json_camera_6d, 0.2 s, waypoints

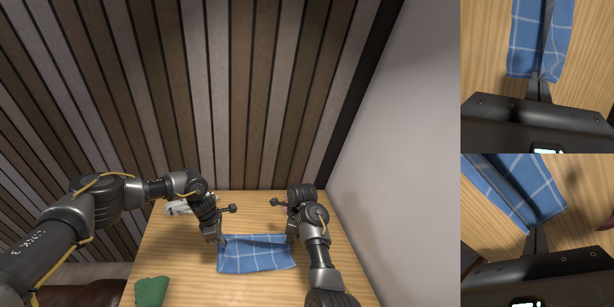R 219 316 750, -5 88 48, 37 -43 83, 2. L -31 321 742, 30 81 50, -2 53 -85, 2. Base. Head 0 38. Camera 1610, 0 -79 -62
{"right": {"position": [0.219, 0.316, 0.750], "rotation": [-0.928, -0.219, 0.301, 0.368, -0.426, 0.826], "gripper": 0.002}, "left": {"position": [-0.031, 0.321, 0.742], "rotation": [0.955, -0.242, -0.172, -0.019, 0.527, -0.850], "gripper": 0.002}, "base": [0.000, 0.000, 0.000], "head": [0.000, 0.664]}

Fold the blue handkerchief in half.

{"right": {"position": [0.216, 0.315, 0.779], "rotation": [-0.941, -0.174, 0.291, 0.334, -0.342, 0.878], "gripper": 0.000}, "left": {"position": [-0.034, 0.322, 0.770], "rotation": [0.958, -0.229, -0.174, -0.044, 0.481, -0.876], "gripper": 0.000}, "base": [0.000, 0.000, 0.000], "head": [-0.001, 0.665]}
